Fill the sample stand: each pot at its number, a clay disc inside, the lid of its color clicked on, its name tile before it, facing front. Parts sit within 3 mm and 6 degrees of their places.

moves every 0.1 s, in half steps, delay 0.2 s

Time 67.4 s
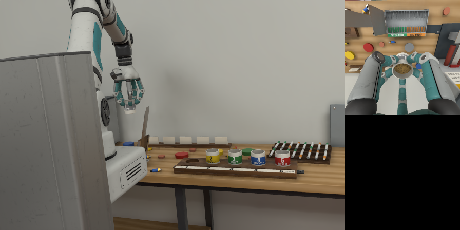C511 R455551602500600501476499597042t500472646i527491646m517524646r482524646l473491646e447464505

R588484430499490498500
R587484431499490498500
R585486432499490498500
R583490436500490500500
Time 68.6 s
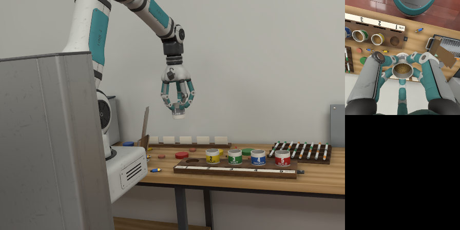C511 R503555565499600500456499590042t500472646i527491646m517524646r482524646l473491646e459454482

R524586478502492499500
R517590482502494499500
R512588488500494500500
R507576493499494498500
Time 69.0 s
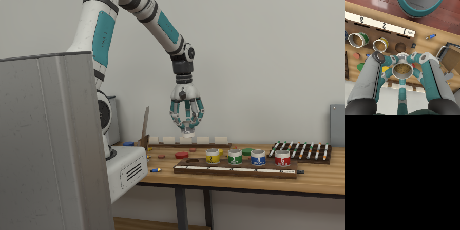C511 R509573560500600500451499587042t500472646i527491646m517524646r482524646l473491646e464456485

R504560495
R501540497502498499500
R501524497
R501512497
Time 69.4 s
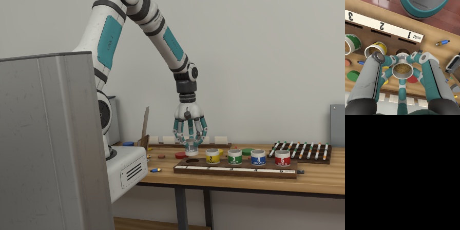C511 R511589559500600500448500586042t500472646i527491646m517524646r482524646l473491646e469461492

hold
R499500498
hold
hold
hold
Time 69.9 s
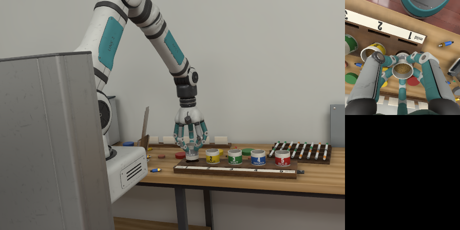C511 R511592559500600500448500585042t500472646i527491646m517524646r482524646l473491646e470462494

R501500497
R501504497
R500508496
R500510496
R501510497
R499510498
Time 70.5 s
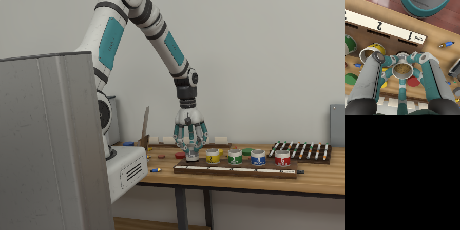C511 R511593559500600500448500585042t500472646i527491646m517524646r482524646l473491646e470462494

R500510500
R499510498
R501508497
R501504497
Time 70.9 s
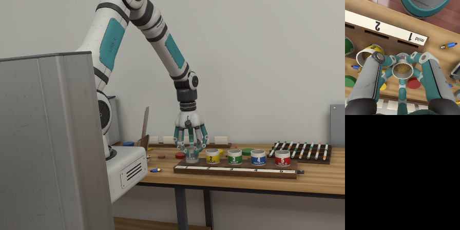C511 R511595559500600500448500585042t500472646i527491646m517524646r482524646l473491646e471463496

R501502497t500513493i482505491m490485491r511484491l515506493
Rt500506498i492502497m495493497r505493497l506503498
R499500498t500499500i500500501m500500501r500500501l500500501
Ri501500500m500501500r500501500l499500500
